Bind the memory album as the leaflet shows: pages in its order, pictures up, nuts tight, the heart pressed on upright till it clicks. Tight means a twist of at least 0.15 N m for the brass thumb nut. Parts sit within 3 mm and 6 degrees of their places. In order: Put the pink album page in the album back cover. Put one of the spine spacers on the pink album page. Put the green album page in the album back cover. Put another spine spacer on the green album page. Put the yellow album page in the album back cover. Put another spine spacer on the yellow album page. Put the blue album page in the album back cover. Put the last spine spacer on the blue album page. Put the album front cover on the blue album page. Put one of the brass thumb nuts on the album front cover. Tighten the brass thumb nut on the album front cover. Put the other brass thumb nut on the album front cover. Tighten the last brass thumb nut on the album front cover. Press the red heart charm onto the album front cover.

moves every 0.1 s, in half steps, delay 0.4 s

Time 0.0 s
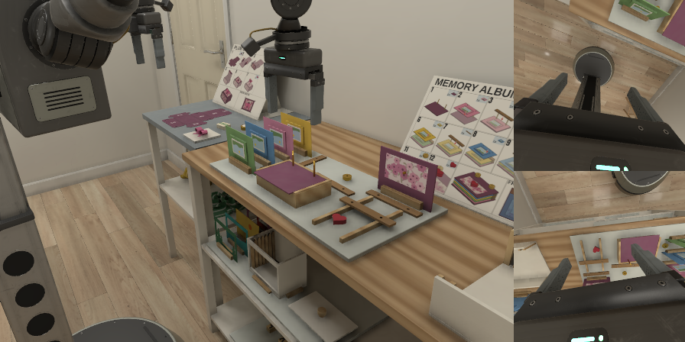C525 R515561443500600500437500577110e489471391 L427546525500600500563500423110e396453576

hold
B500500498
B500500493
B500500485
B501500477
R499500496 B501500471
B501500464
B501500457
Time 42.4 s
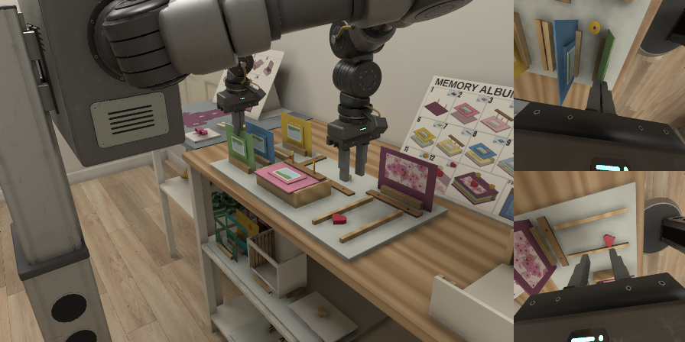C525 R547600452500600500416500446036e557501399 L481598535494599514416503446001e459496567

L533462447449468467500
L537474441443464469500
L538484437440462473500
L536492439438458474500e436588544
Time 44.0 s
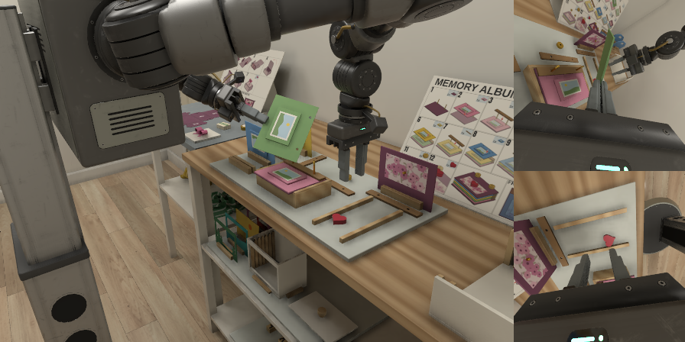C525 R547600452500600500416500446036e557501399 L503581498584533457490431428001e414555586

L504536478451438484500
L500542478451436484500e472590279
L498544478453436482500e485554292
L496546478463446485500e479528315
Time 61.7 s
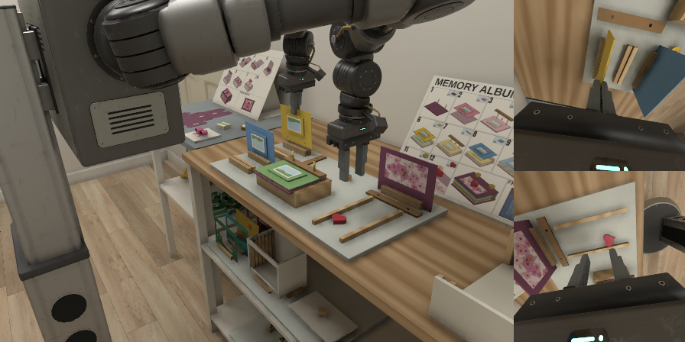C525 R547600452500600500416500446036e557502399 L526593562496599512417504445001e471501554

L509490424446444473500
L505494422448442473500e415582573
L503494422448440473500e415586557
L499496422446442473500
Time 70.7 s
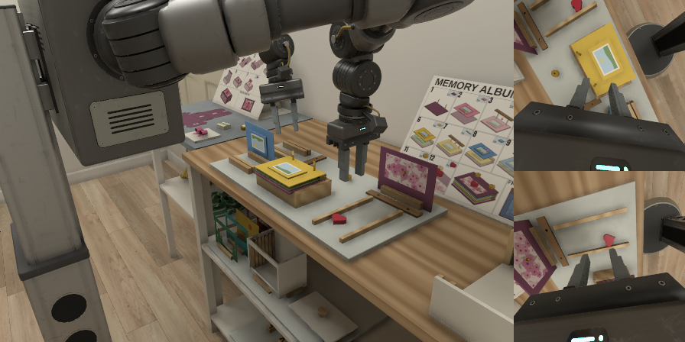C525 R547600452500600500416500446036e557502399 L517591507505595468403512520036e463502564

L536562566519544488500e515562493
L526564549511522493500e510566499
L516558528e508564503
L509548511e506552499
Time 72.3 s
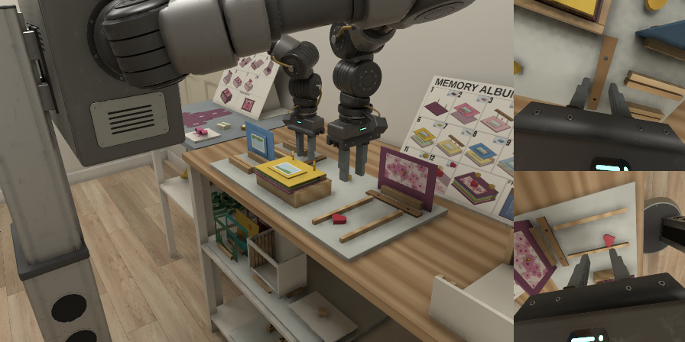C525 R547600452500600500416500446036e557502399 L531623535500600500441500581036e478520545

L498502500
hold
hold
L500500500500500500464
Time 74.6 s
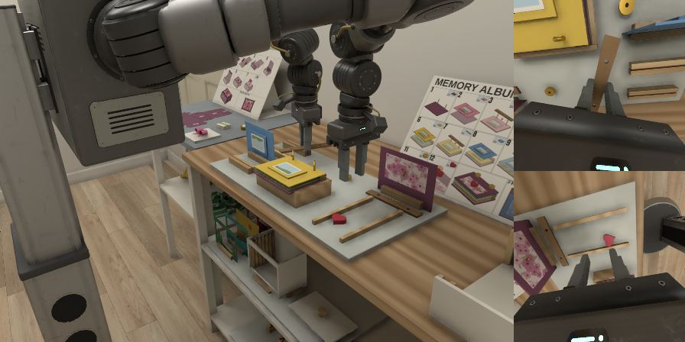C525 R547600452500600500416500446036e557502399 L530610525501600500484500599021e478510544

L489484439500576500500e509488471
L493496449500570500500e508496473
L495510467500552500500e507514487
L497522486498528500500
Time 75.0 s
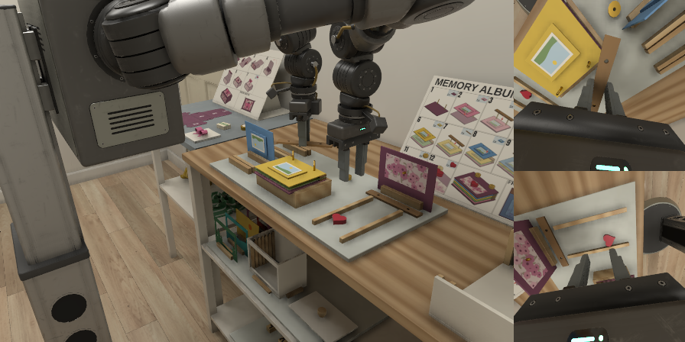C525 R547600452500600500416500446036e557502399 L527601510501600500544500590021e480498536

L498518496498512500500
hold
hold
hold
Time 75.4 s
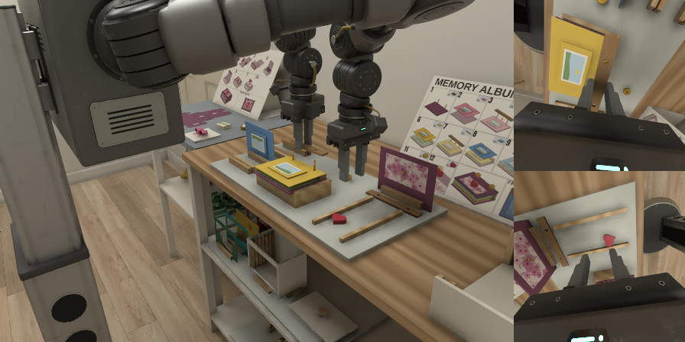C525 R547600452500600500416500446036e557502399 L525600499501600500581500558021e482497531

L500502500
L500506500
L500508500502498500500
L500508500
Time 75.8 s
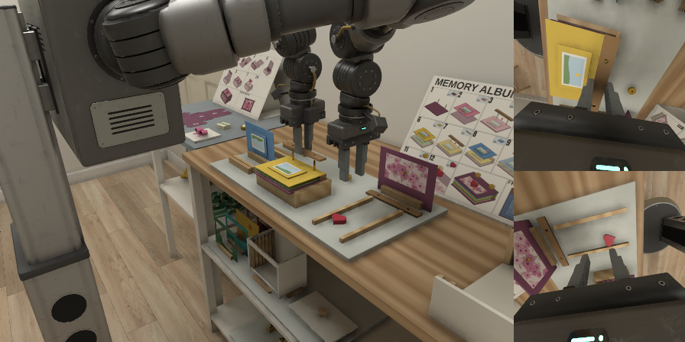C525 R547600452500600500416500446036e557502399 L525602499501600499584500554021e482499531

L498508500
L498510500
L500512500
L500512500
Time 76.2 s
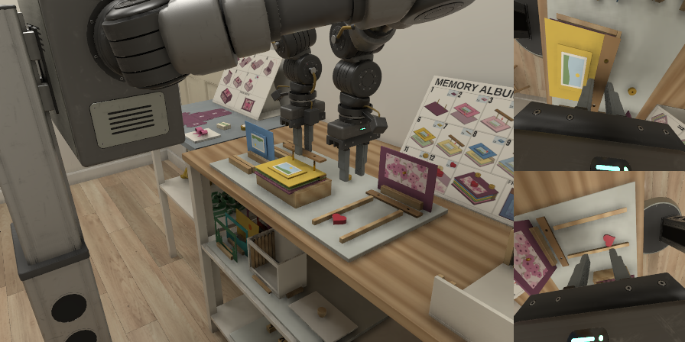C525 R547600452500600500416500446036e557502399 L525603499501600500584500554021e483500531

L500510500e502518504
L500510500e501522506
L500510500e502520504
L500510500
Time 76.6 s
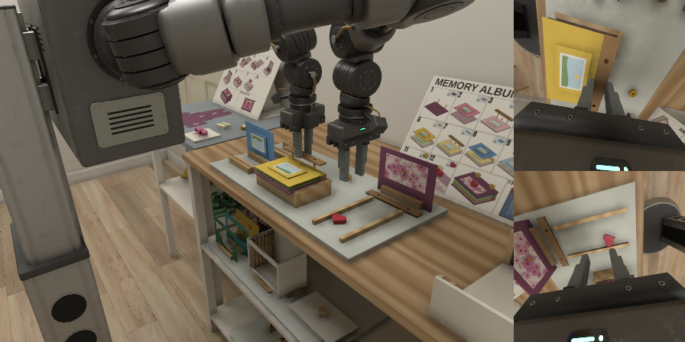C525 R547600452500600500416500446036e557502399 L525605499501600500584500555021e483502530

L500512500
L500512500
L500510500
L500510500
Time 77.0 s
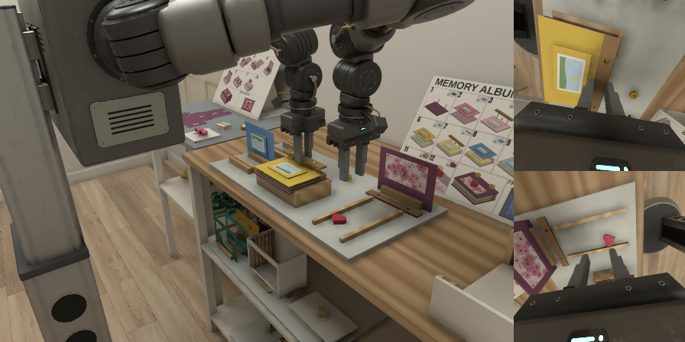C525 R547600452500600500416500446036e557502399 L525608499500600500584500554021e483506531

L498508500
hold
hold
L500500500
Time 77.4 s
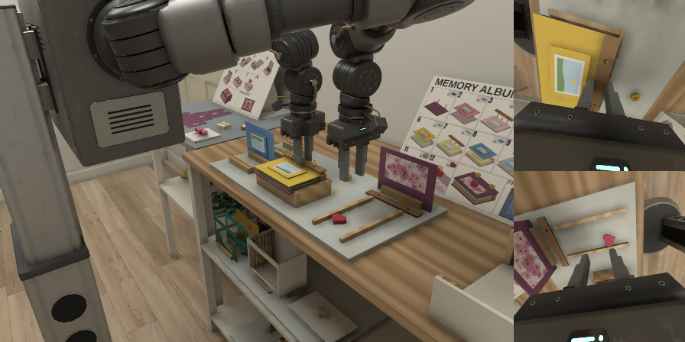C525 R547600452500600500416500446036e557502399 L525610499500600500584500555021e484508531

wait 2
L502500502
L502500502500502500510
L500500500500502500505
L500498500500500500500
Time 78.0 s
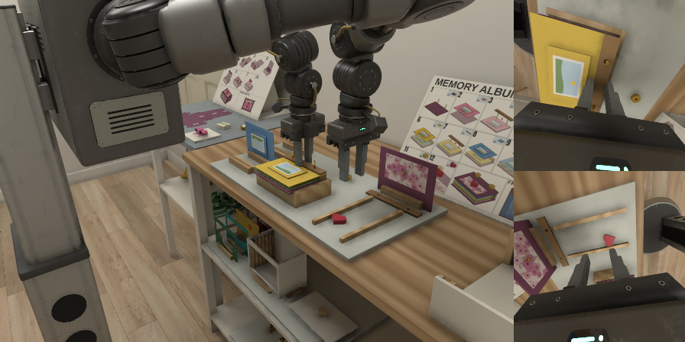C525 R547600452500600500416500446036e557502399 L525611499501600500584500555021e484508531

hold
hold
hold
L500496500
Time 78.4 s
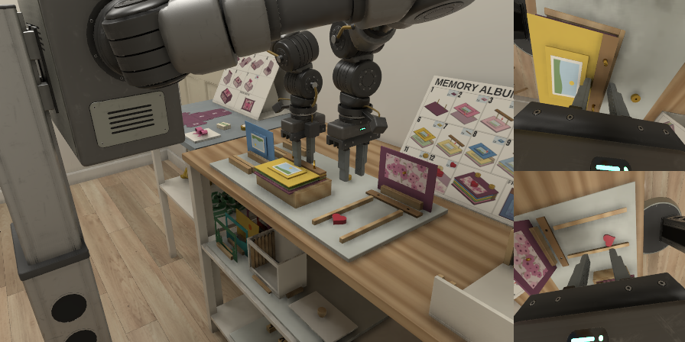C525 R547600452500600500416500446036e557502399 L526611499501600500584500554031e484509531

L500486500
L498470500
L498456500
L497458506500480500497
L490472517500444496497
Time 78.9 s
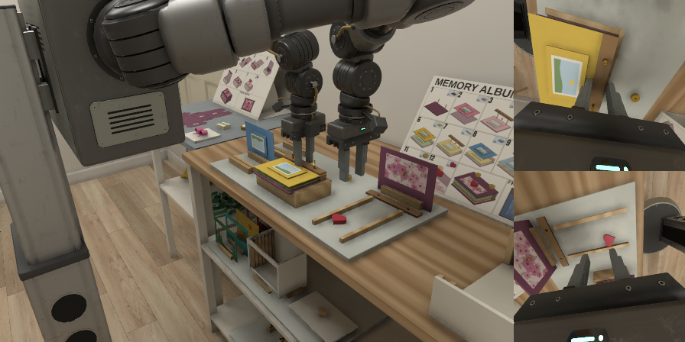C525 R547600452500600500416500446036e557502399 L526611499500600500584500554026e484508531

L483482531503418494500
L476484540503412494500
L472482546503410494500
L467480549503406494500
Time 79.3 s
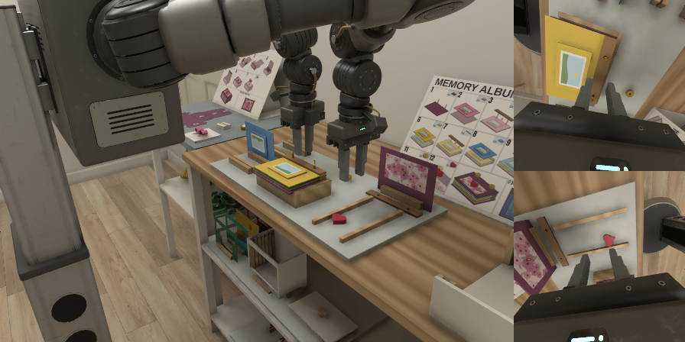C525 R547600452500600500416500446036e557502399 L525602500501600500577499563026e482503532

L465480551503408494500e474494548
L465478553501408494500e472474540
L465478555503408494500e470472539
L465478557503408494500e471466534
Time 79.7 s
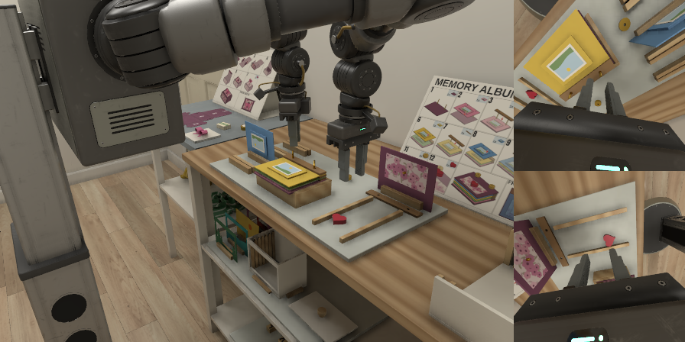C525 R547600452500600500416500446036e557502399 L520599508505600504522495597023e478503543

L465480555503408494500e471468532
L463480553503408494500e471470528
L463482553503408494500e472472526
L465484553503408494500e469480531
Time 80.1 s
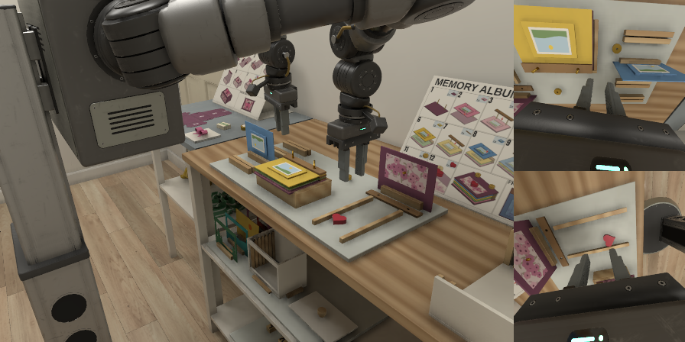C525 R547600452500600500416500446036e557502399 L512594520505599509455494589023e472500553

L465486551500410496500e472478526
L468490547500410496500e474478520
L472494542503412494500
L473502536503412494500
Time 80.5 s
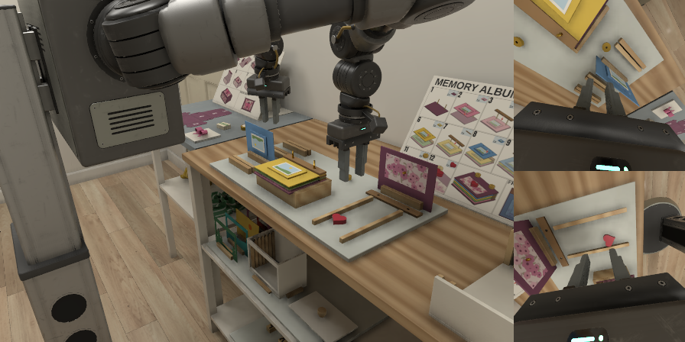C525 R547600452500600500416500446036e557502399 L505590532503599513409497540023e465493559

L480512526502426496500
L491524515502452498500
L498524504500476498500
L500512500500492500500
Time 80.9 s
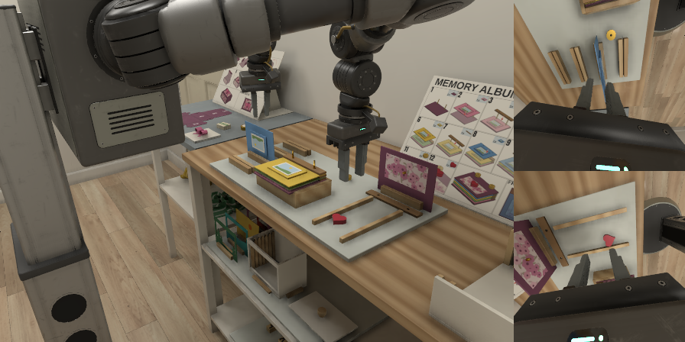C525 R547600452500600500416500446036e557502399 L498588541498599514403501475023e459490564

hold
hold
hold
L500514500
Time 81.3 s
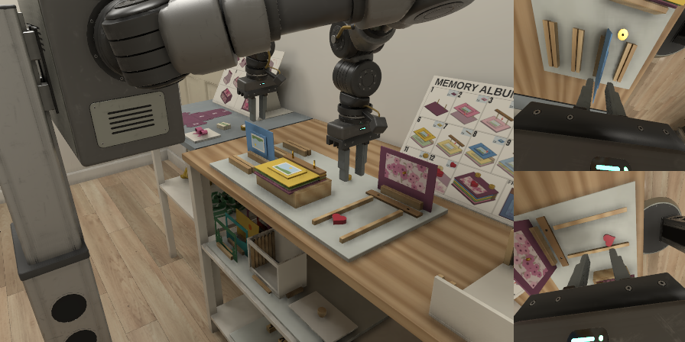C525 R547600452500600500416500446036e557502399 L496593544495599513416503446023e458495568

L500528500
L500534500
L502530500
L500524500e506510497
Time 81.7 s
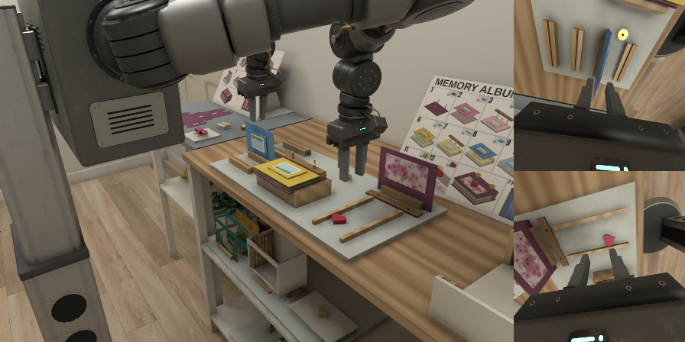C525 R547600452500600500416500446036e557502399 L496593544495599514416503446023e458495568

L500518500
L500510500
hold
hold
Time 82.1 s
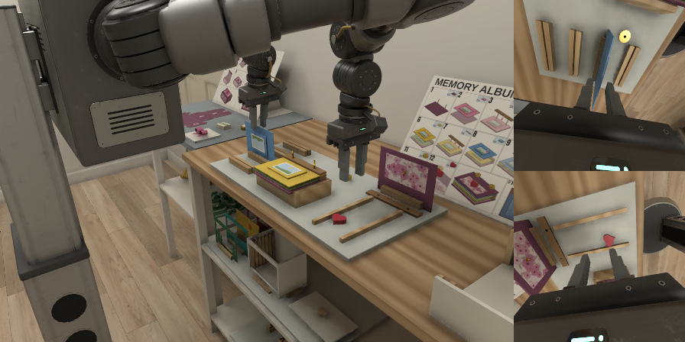C525 R547600452500600500416500446036e557502399 L496600544494599514416503446023e459500568

L500500500502500500477
hold
hold
hold
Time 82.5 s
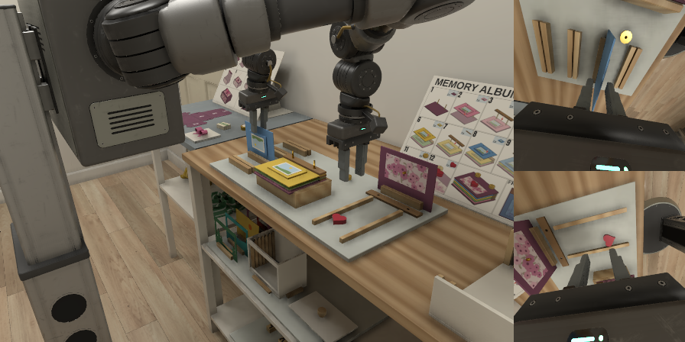C525 R547600452500600500416500446036e557502399 L496601544494599514416503446023e460501567

hold
L498500500
hold
hold
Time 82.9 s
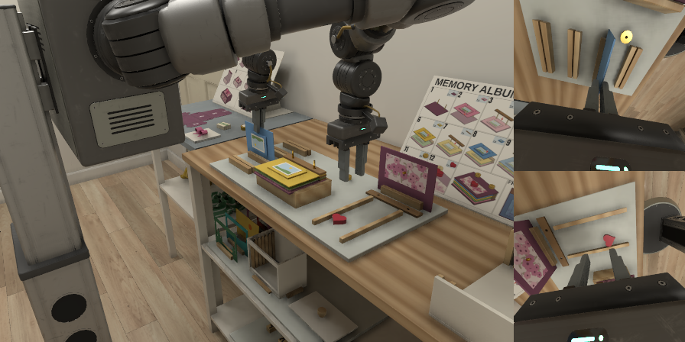C525 R547600452500600500416500446036e557502399 L496602544494599515416503446002e461501567

L500486500
L498468500498500500500
L498454498494498497500
L501448492486494495500
L504446482469486489500
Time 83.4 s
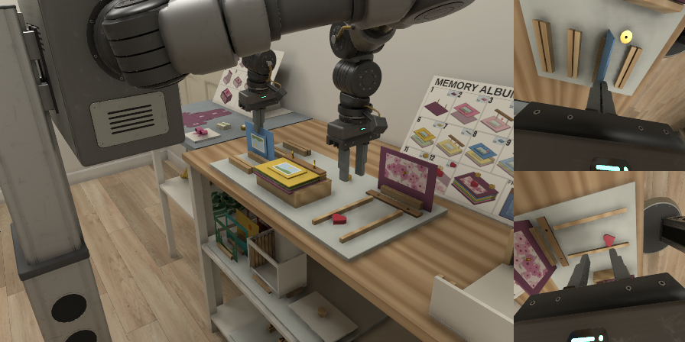C525 R547600452500600500416500446036e557502399 L496601544494599515416503446001e461501567

L508450473455478486500
L511456465447472485500
L514462457441470487500
L516466451439468486500e425544551
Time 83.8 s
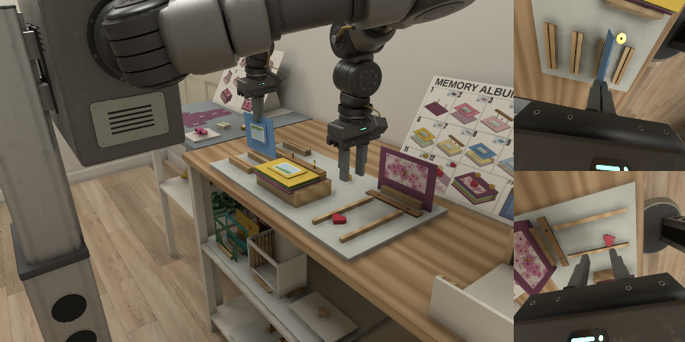C525 R547600452500600500416500446036e557502399 L496591543497600507417501444001e456496570

L517470447441466489500e432556544
L517474443438464492500e434572542
L517478445436462494500e437580530
L517482445436460494500e435592526
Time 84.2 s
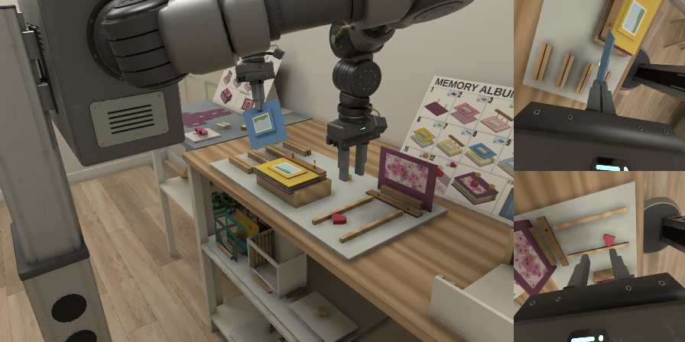C525 R547600452500600500416500446036e557502399 L499582535510594469430485430001e440499582

L517482443436456496500e440598519
L516486439436454500500e445600509
L516492439436450502500e452600500
L516500439437446504500
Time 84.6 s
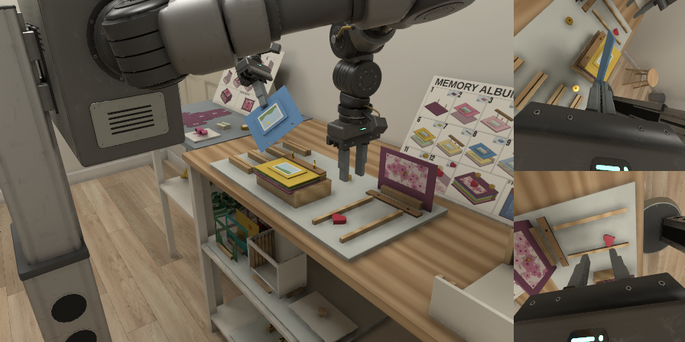C525 R547600452500600500416500446036e557502399 L503577523529572436448456427001e427512590

L513504441441442505500
L511510443447440505500
L509518445449438505500
L506524450457436506500
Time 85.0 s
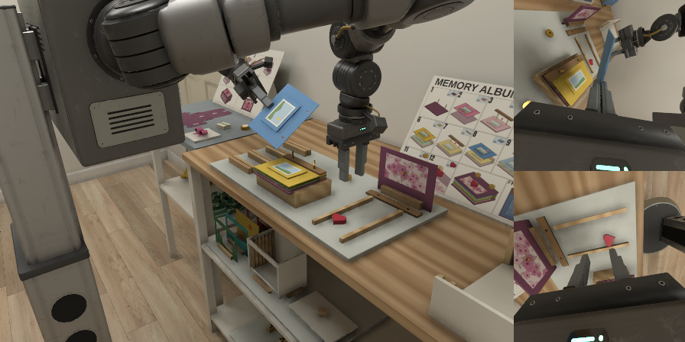C525 R547600452500600500416500446036e557502399 L506575510554539425472425440001e415532593

L502528456465438505500
L499532462472442503500
L497536466478446502500e474662341
L495538469482446498500
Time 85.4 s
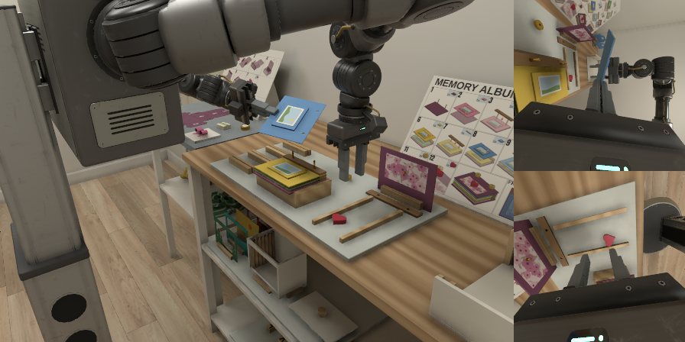C525 R547600452500600500416500446036e557502399 L509577499582517445496406466001e410557586

L492542473484444497500
L488550477486442495500
L486552481491440493500
L485554485493444491500e476532325
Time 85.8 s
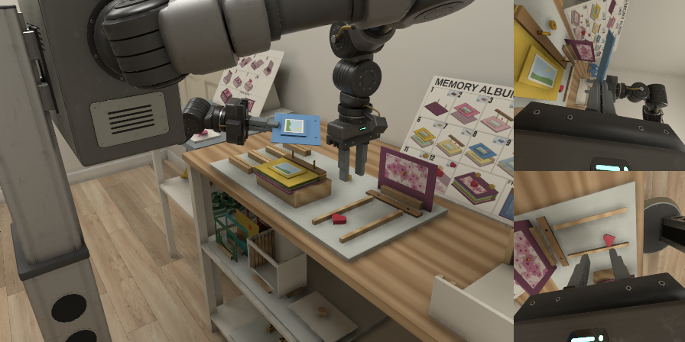C525 R547600452500600500416500446036e557502399 L509583491597511479508401485001e407589561

L487552491495452490500e492512369
L490546495497466490500e496502413
L494536497497480494500e499498450
L498522500498490498500
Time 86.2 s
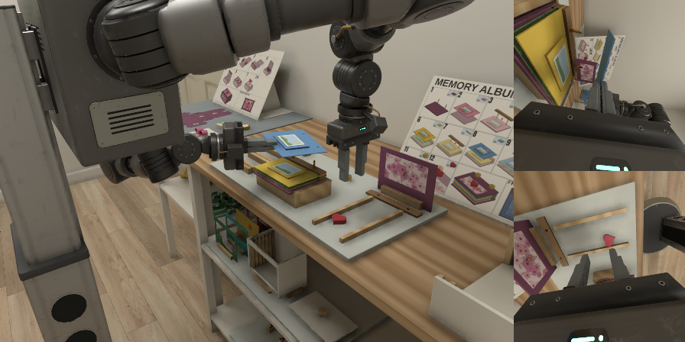C525 R547600452500600500416500446036e557502399 L507593487598506519506400497001e398610517

hold
hold
hold
L500502498
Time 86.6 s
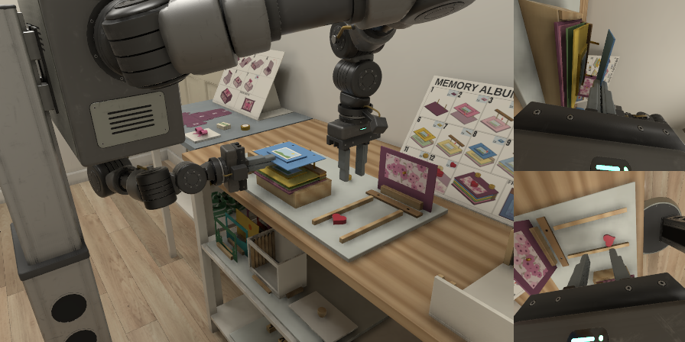C525 R547600452500600500416500446036e557502399 L506602486592500539500400500001e396612498

L500504498
L500506498
L500508498
L500510498
L500510500
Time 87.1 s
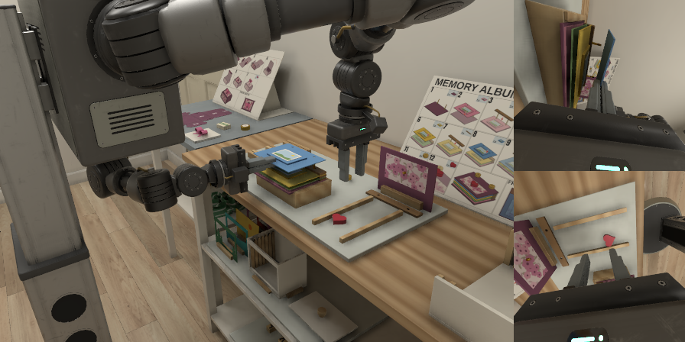C525 R547600452500600500416500446036e557502399 L506603486592500540500400500001e396612497

L500510500
L500510502
L500508500498500502500
L500506500498500504500
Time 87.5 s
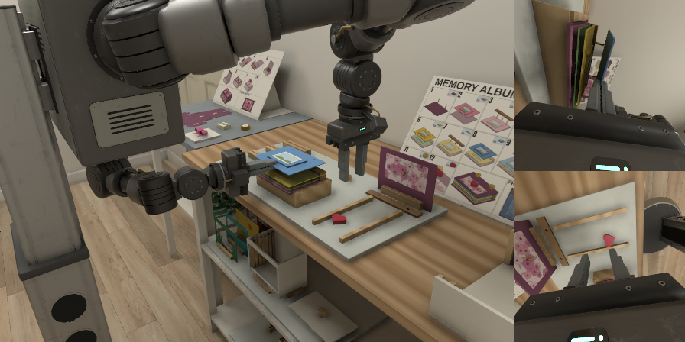C525 R547600452500600500416500446036e557502399 L506604486592500540500400500001e396612496

L500504500497500506500
L500504500495500508500
L500504500495500506500
L500506500498500504500
